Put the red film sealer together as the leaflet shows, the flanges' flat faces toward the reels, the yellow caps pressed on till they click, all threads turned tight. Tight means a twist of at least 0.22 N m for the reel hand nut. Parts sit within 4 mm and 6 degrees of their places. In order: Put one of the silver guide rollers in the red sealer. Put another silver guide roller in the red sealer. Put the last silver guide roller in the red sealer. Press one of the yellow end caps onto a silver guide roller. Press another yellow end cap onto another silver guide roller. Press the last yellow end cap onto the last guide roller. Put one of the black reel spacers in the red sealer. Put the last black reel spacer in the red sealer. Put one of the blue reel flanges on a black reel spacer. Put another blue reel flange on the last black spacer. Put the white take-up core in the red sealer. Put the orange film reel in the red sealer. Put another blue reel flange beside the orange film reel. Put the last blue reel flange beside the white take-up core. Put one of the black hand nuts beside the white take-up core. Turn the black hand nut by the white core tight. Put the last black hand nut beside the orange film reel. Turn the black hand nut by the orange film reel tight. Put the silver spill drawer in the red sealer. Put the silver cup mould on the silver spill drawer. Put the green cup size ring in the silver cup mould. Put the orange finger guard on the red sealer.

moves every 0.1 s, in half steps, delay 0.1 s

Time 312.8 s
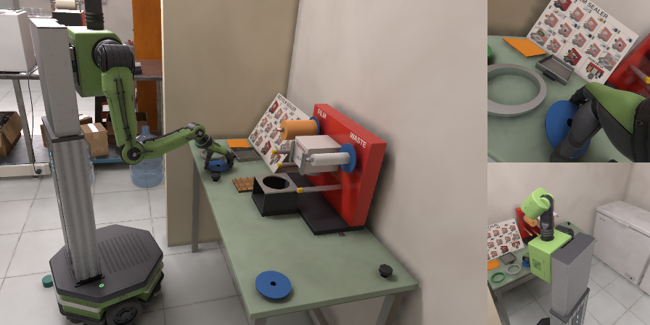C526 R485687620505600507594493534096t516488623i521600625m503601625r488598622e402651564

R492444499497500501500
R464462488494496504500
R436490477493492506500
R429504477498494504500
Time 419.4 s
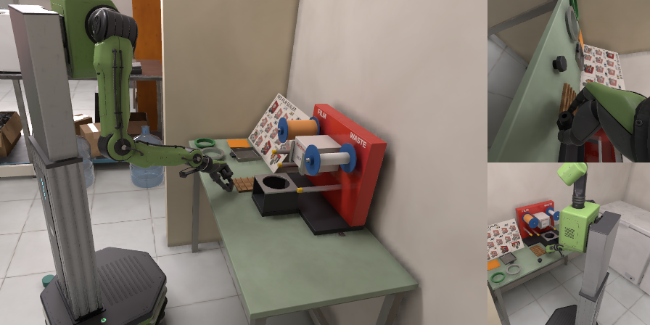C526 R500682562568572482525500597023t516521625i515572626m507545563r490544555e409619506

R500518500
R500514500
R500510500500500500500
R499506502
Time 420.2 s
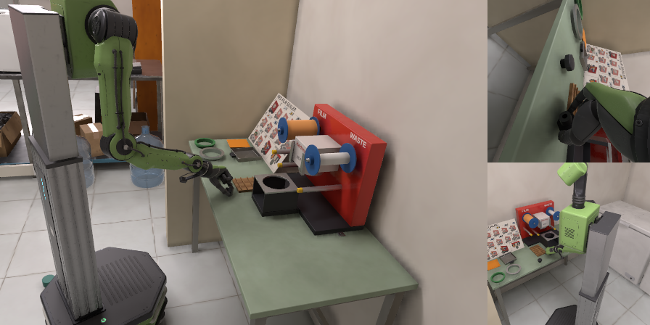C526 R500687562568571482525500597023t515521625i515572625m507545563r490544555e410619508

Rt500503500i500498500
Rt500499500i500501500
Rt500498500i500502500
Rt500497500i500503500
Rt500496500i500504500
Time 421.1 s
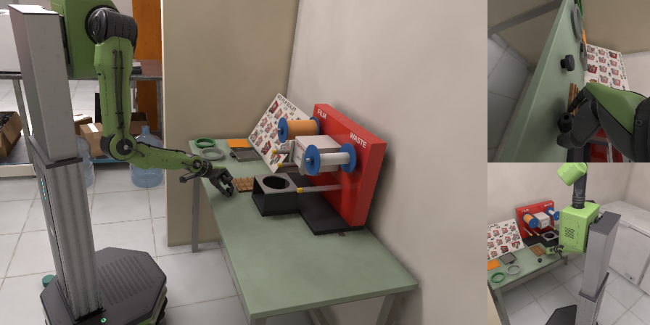C526 R499687562568571482525500597032t515514625i515579626m507544569r490542560e410619508

Rm500500505r500499505
Rr500499504
hold
Rr500499501
hold
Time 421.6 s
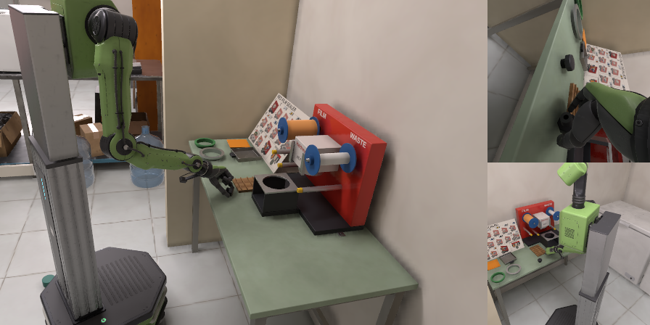C526 R500687562568571482525500597033t515514625i515579626m507544574r490540566e410619508

R498500499m500500501
R489494500
R477486498502500501500
R463474494504502506500
R458462490507508514500
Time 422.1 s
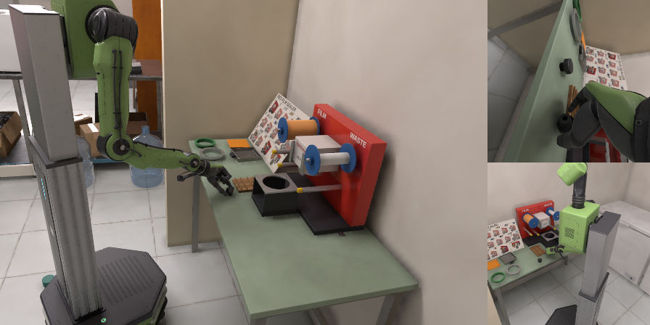C526 R495684562566573483526499597033t515514625i515579626m507544574r490540566e406618505

R481452485513524524500
R510450478518540532500t500497500i500503500
R529456476517548534500
R535462476516552532500
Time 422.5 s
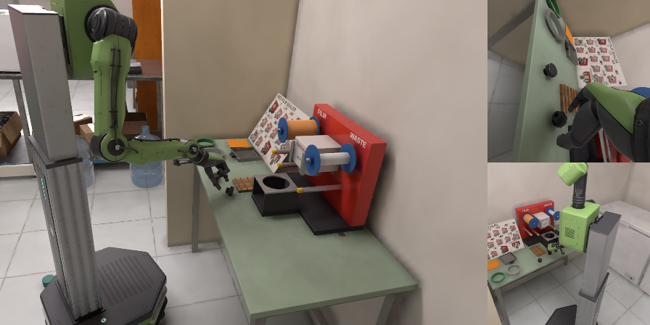C526 R494674557544587479550496587036t515512625i515581626m507544574r490540566e409616498

R537466477515554529500
R533470475513556525500
R531474475512556523500
R529480474512558521500
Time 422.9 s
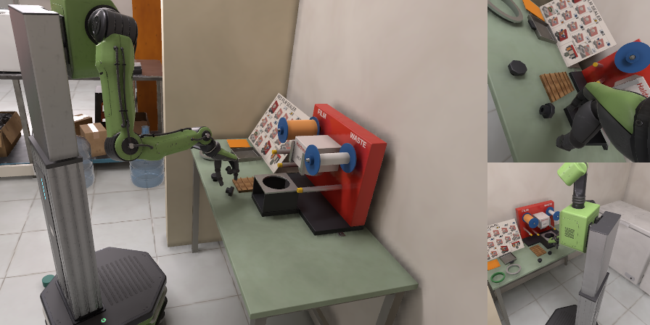C526 R499668552516596476581501558037t514511625i515582626m507544574r490540566e420615498

R527486475511560518500
R524488476510560518500
R519492478508560517500
R514498478506560516500
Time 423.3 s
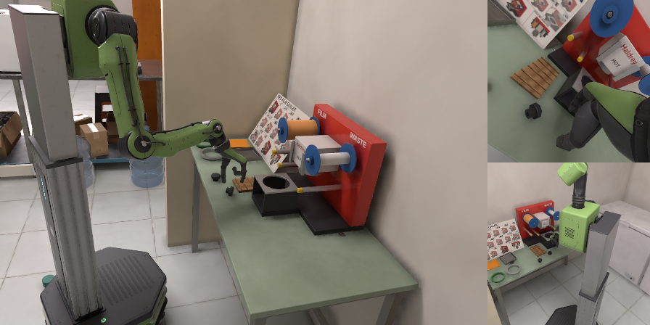C526 R503666547493598482598510517037t514511625i515582626m507544574r490540566e428614501

R512502479507560514500
R510506483505560513500
R508508488505560513500
R505510494503560512500
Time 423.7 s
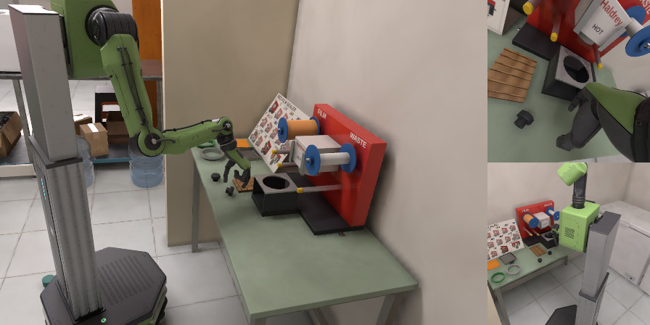C526 R505667544477597494594521473037t514511625i515582626m507544574r490540566e434614507

R503512497501560512500
R501512503501562512500
R498514510500562511500
R496514514500562509500
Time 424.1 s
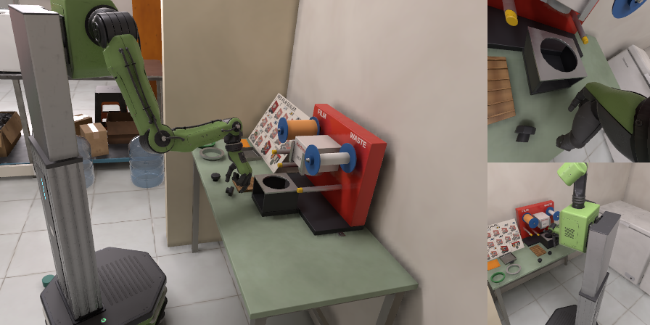C526 R504670546469595508570529434037t514511625i515582626m507544574r490540566e440614515

R495512520499562508500
R495512526496560509500
R492510532494560508500
R492508538492562507500
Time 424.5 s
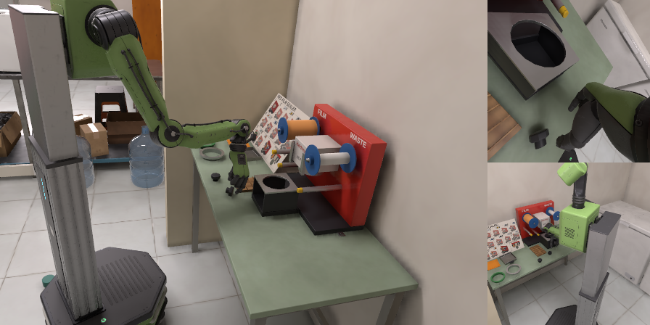C526 R503673552469593520531530410037t514511625i515582626m507544574r490540566e446613527

R488506545490562507500
R489502548487558505500
R489500543488546503500
R491498533490534502500
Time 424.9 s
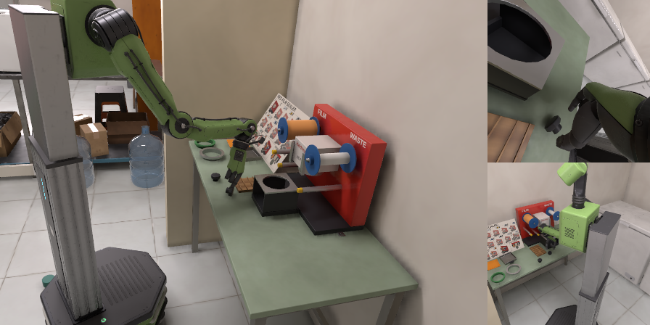C526 R501674562475594524489522403037t514511625i515582626m507544574r490540566e452609540

R495498522493522501500
R496498514496512500500
hold
hold
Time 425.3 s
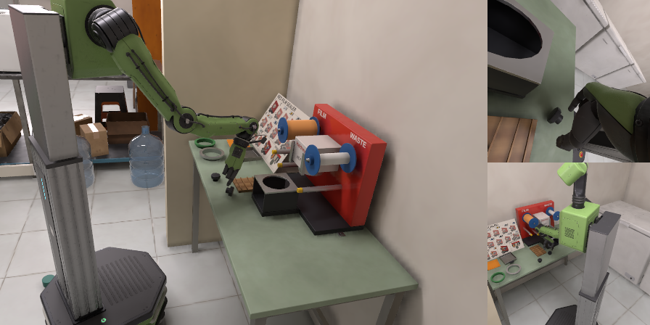C526 R500674565478595524478519404037t514511625i515582626m507544574r490540566e453607544

hold
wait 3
R509516491499498506500
R515532482497496512500
R512536483500498511500
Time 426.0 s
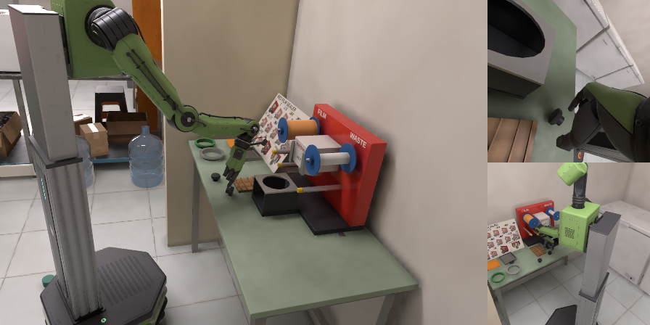C526 R502677563473594523479517404037t514511625i515582626m507544574r490540566e457604546

R506534487501498507500
R501530492
R499526497503500499500
R498520499
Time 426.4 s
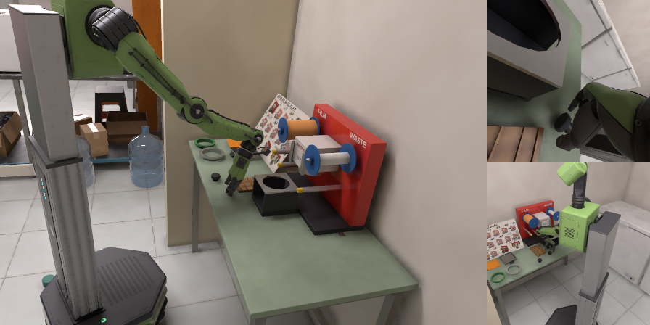C526 R502684561470592523479518404037t514511625i515582626m507544574r490540566e462599549

R498516499
hold
R499502502500500500500
hold
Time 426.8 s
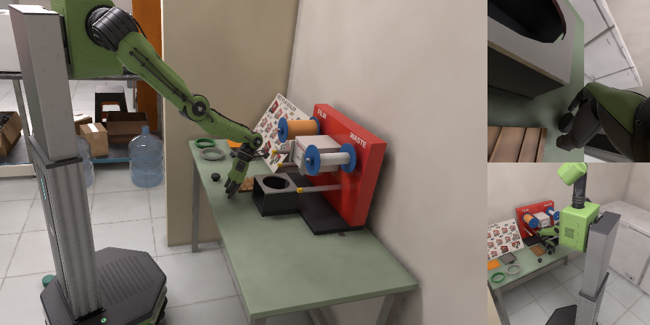C526 R502686561470592524479518404037t514511625i515582626m507544574r490540566e463598550

hold
Rt500504500i500496500
hold
Rt500505500i500495500
Rt500504500i500495500
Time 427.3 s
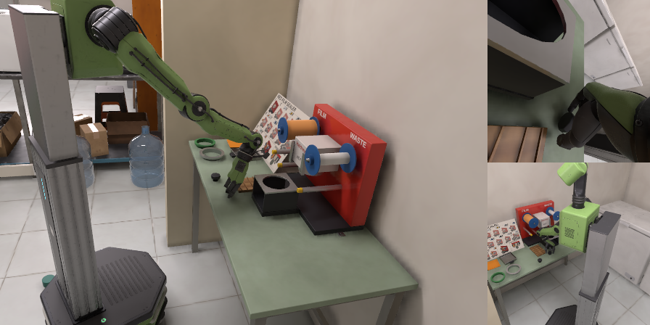C526 R502686561470592524479518404031t515515625i515578626m507544574r490540566e463598550

Rt500504500i500494500
Rt500505500i500494500
Rt500505500i500494500
Rt500501500i500498500
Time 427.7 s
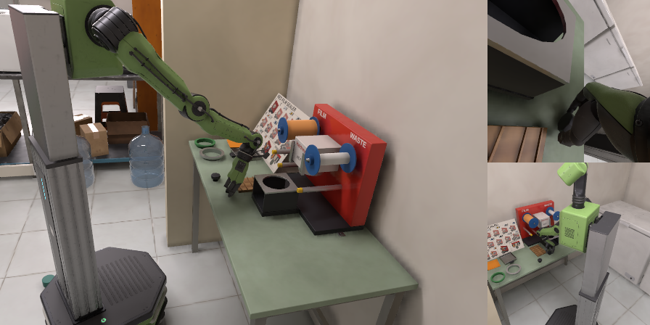C526 R502686561470592524479518404024t515519625i515572626m507544574r490540566e463598550

Rt501508498i501491498m500500499r500500499
Rt501516496i502484496m500500497r500500497
Rt502521495i503479494
Rm500500497r500500497
Rt502521495i503479494m500500497r500500497
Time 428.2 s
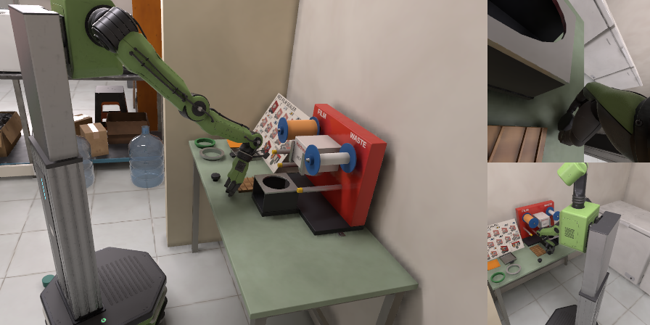C526 R502686561470592524479518404022t515520624i515570625m507544572r490540563e463598550

Rm500500497
Rm500500497r500500497
R500498500
R502488501m500500497r500501497
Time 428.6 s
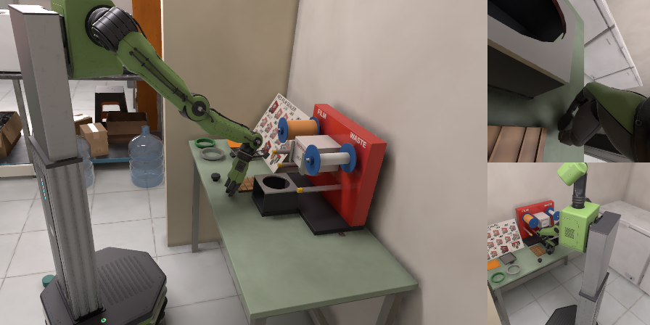C526 R502686561470592524479518404022t515520624i516570625m507544568r490540559e463598550

R503476499498498499500
R503458493500494500500m500500497r500501498
R505444485501486503500
R510442467507470510500
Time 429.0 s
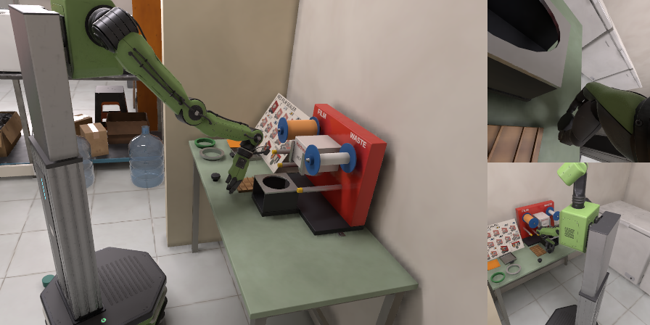C526 R503679560469593522483517403022t515520624i516570625m507544564r490541557e459603544

R519446449510454516500m500501498r500502499
R523456440513446519500
R523464440512444521500
R520468441512444521500
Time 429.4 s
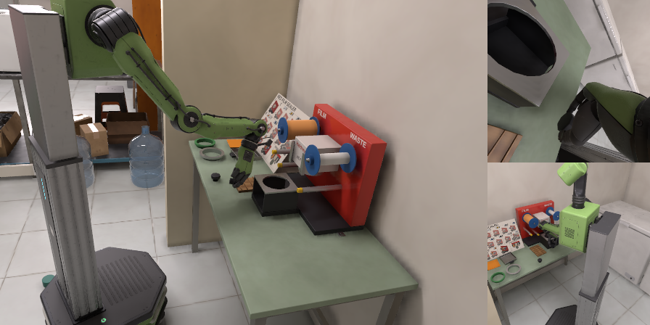C526 R505669551455588517509523403022t515520624i516570625m507545562r490543556e459604536

R520468441511444520500
R520468441511444520500
R522468442508444521500
R524468443508444521500
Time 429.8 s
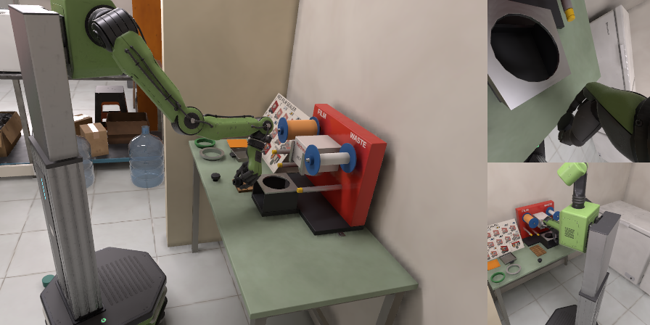C526 R510661536437577498547537420022t515520624i516570625m507545562r490543555e462602526

R523466444506444520500
R522464446506444520500
R524462447504444521500
R527458451504444521500
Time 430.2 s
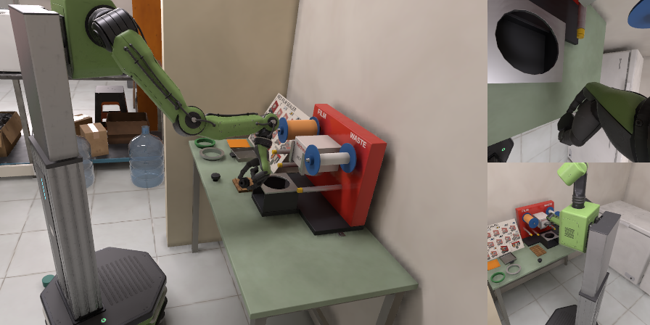C526 R515653523431567473569550447022t515521624i516570625m507545562r490543555e464599519

R527456455504444521500
R529454460502442521500
R530456463500442520500
R529456469500444520500
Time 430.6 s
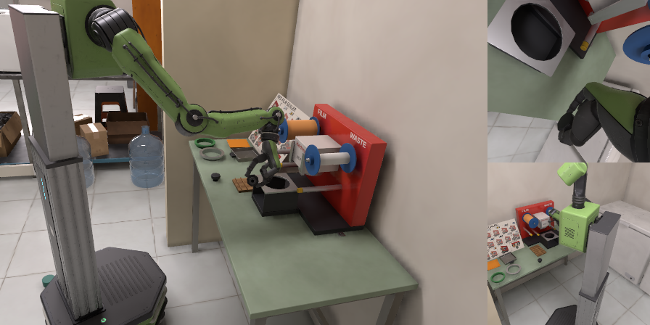C526 R522643512439558446576562480022t515521624i516570625m507545562r490543555e466596513

R529456476497444521500
R530460483497442521500
R530464487495442520500
R529466493496444518500
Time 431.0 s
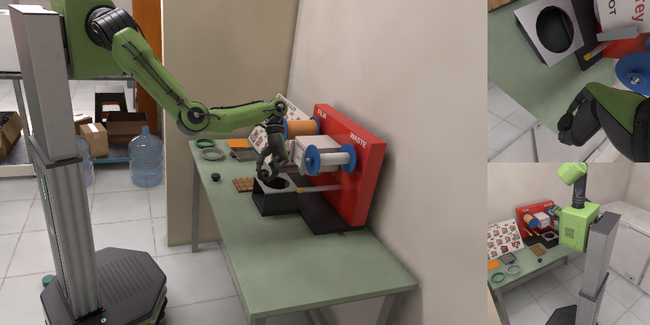C526 R529634506459549423568573511022t515521624i516570625m507545562r490543555e468594511

R529470498495444520500
R530476502494444519500
R529480509494442519500
R529484513493442516500
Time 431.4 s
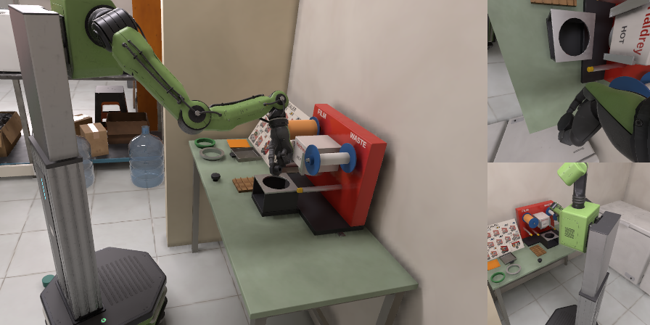C526 R537628505489542410547582533022t515521624i516570625m507545562r490543556e468593511

R529488518493444516500
R530494520492444518500
R531496525490442517500
R529498528489444515500
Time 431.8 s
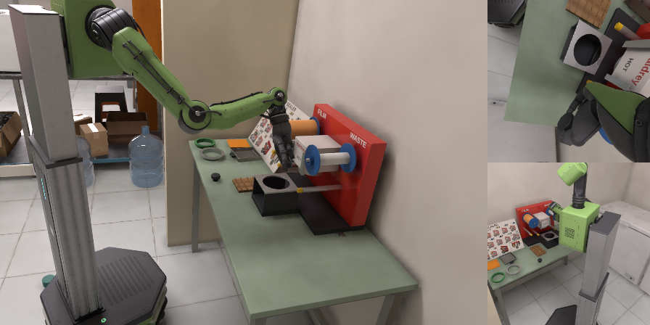C526 R545625509523538410519589542022t515521624i516570625m507545562r490543556e468594513

R526500529489446515500
R522502525491456511500
R517504521492466507500
R511504514496478505500
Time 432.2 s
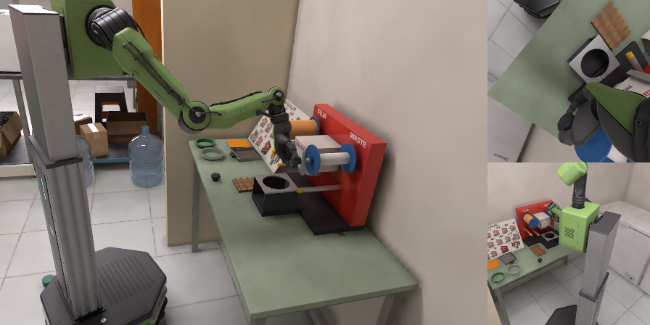C526 R551625515551535421495592538022t515521624i516570625m507545562r490543556e468595515

R505502509498488504500t503521495
hold
hold
R500500500500500500500
